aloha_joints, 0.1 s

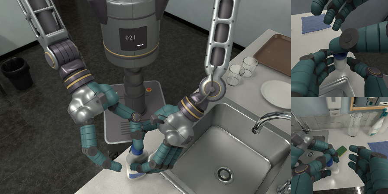R joints 13 47 7 104 126 16 -82, 887 -107 1147, 65 43 -62, 54 -84 -2, 70, tips 0 -50 231, 37 49 235, 0 49 235, -37 49 235. L joints 2 65 -3 78 -128 -36 150, 859 -57 1040, 21 -69 -69, -95 -30 1, 39, tips 0 38 231, 37 -27 234, 0 -30 234, -37 -27 234. Torso joints 313. Camera 1245 -93 1782, -67 10 -74, 15 99 0
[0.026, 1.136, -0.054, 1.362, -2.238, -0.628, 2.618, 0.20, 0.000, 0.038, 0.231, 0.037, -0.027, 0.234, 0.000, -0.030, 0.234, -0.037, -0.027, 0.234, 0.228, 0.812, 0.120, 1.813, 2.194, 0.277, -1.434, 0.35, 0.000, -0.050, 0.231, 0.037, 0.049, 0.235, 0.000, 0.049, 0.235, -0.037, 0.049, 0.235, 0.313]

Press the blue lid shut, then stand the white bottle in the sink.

[0.025, 1.134, -0.056, 1.362, -2.239, -0.626, 2.617, 0.12, 0.000, 0.021, 0.226, 0.037, -0.018, 0.231, 0.000, -0.019, 0.231, -0.037, -0.017, 0.231, 0.183, 0.827, 0.058, 1.808, 2.220, 0.294, -1.451, 0.36, 0.000, -0.052, 0.232, 0.037, 0.048, 0.235, 0.000, 0.048, 0.235, -0.037, 0.048, 0.235, 0.312]
